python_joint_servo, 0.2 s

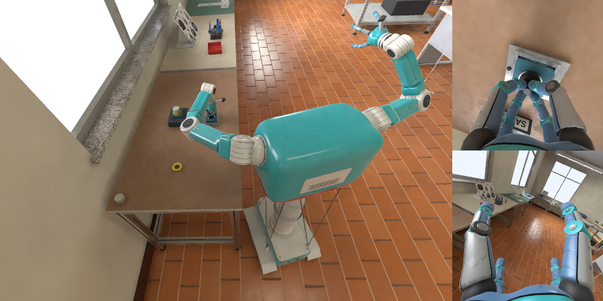R joints 25 76 34 128 -121 75 -31, 439 -443 499, 100 0 -7, -3 -92 -39, 126, tips 0 -73 123, 72 0 123, 0 72 123, -72 0 123. L joints 61 48 -47 74 -115 87 -102, 597 323 62, 20 2 -98, -68 -71 -15, 9, tips 0 11 123, 11 0 123, 0 -11 123, -11 0 123. Torso joints 423. Base. Camera -437 425 957, 62 -11 -78, -25 -97 -6
right.servo_j([0.445, 1.330, 0.588, 2.243, -2.116, 1.311, -0.545])
right.gripper.move(0.126)
right.move_thumb(0.000, -0.073, 0.123)
right.move_index(0.072, 0.000, 0.123)
right.move_middle(0.000, 0.072, 0.123)
right.move_ring(-0.072, 0.000, 0.123)
left.servo_j([1.063, 0.837, -0.826, 1.296, -2.013, 1.513, -1.783])
left.gripper.move(0.009)
left.move_thumb(0.000, 0.011, 0.123)
left.move_index(0.011, 0.000, 0.123)
left.move_middle(0.000, -0.011, 0.123)
left.move_ring(-0.011, 0.000, 0.123)
torso.move(0.423)
base.move(0.000, 0.000, 0.000)

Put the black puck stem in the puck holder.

left.servo_j([1.058, 0.835, -0.829, 1.296, -2.016, 1.507, -1.782])
left.gripper.move(0.000)
left.move_thumb(0.000, -0.001, 0.116)
left.move_index(-0.004, 0.001, 0.115)
left.move_middle(-0.002, 0.005, 0.114)
left.move_ring(0.006, 0.001, 0.113)
